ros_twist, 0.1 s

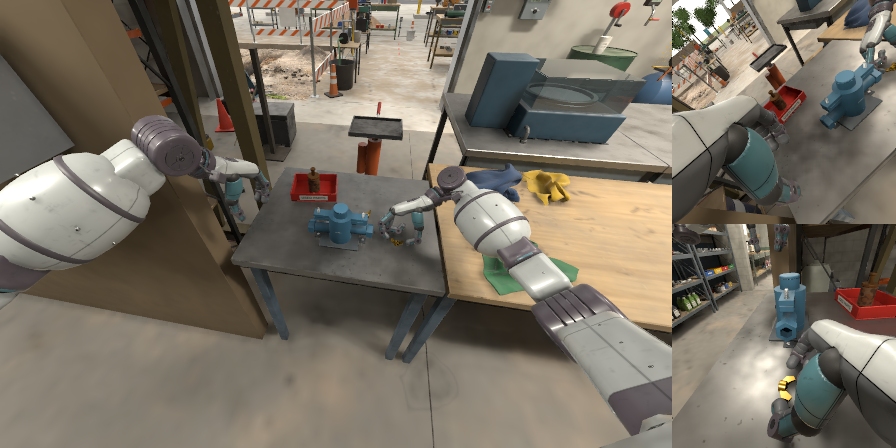R 675 -323 14, -47 33 -82, 51 86 5, 33, tips 24 21 138, 24 95 140, 9 54 92. L 737 103 194, 0 0 -100, -80 60 0, 61, tips 21 -17 153, 33 -99 155, 9 -99 155. Base. Head -12 45. Camera 204 -17 623, 69 -15 -71, -21 -98 0

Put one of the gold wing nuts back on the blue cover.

right_twist: {linear: {x: 0.000, y: -0.001, z: -0.016}, angular: {x: 0.00, y: 0.00, z: 0.00}}
right_gripper: {position: 0.033}
right_thumb: {thumb_x: 0.000, thumb_y: 0.000, thumb_z: 0.000}
right_index: {index_x: 0.000, index_y: 0.000, index_z: 0.000}
right_middle: {middle_x: 0.000, middle_y: 0.000, middle_z: 0.000}
left_twist: {linear: {x: 0.000, y: 0.000, z: 0.000}, angular: {x: 0.00, y: 0.00, z: 0.00}}
left_gripper: {position: 0.061}
left_thumb: {thumb_x: 0.000, thumb_y: 0.000, thumb_z: 0.000}
left_index: {index_x: 0.000, index_y: 0.000, index_z: 0.000}
left_middle: {middle_x: 0.000, middle_y: 0.000, middle_z: 0.000}
cmd_vel: {linear: {x: 0.000, y: 0.000}, angular: {z: 0.00}}
head: {pan: 0.00, tilt: 0.00}
